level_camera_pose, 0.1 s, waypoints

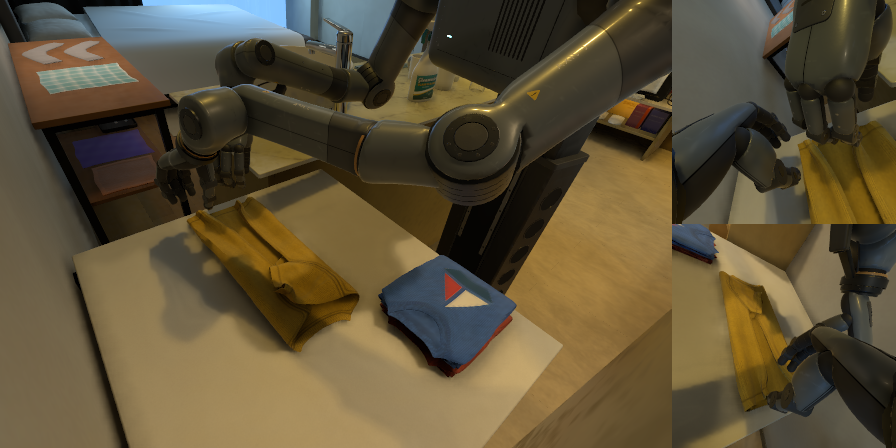R -179 395 625, -1 100 -1, -7 -1 -100, 42, tips 17 18 124, 26 76 125, 6 76 125, -15 76 121. L -245 396 537, -1 100 0, 84 1 -54, 41, tips 17 -18 124, 26 -75 124, 6 -76 125, -15 -76 121. Base. Camera 1274, 4 64 77, 100 -6 0
R455599406499600499493499400042t500500500i500500500m500500500r500500500 L439599384499600500584501446041t500500500i500500500m500500500r500500500 B500500500

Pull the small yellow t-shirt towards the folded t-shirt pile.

R455599406499600499496499400042t500501500i500499500 L438599386499600500582501443040r500501500
